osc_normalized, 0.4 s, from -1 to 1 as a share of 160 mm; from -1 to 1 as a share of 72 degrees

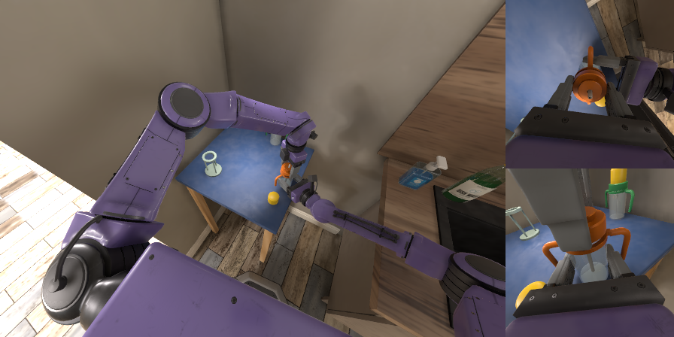R 564 50 45, 61 76 -24, 78 -63 0, 57. L 563 48 111, 0 0 -100, -71 -70 0, 58. Base. Head 22 52. Camera 119 28 649, 57 23 -79, 37 -93 0

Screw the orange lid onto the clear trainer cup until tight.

[0.000, 0.000, 0.000, 0.000, 0.000, 0.000, -0.07, 0.009, -0.003, -0.003, -0.001, -0.005, -0.693, -0.15, 0.000, 0.000, 0.000, 0.000, 0.000]
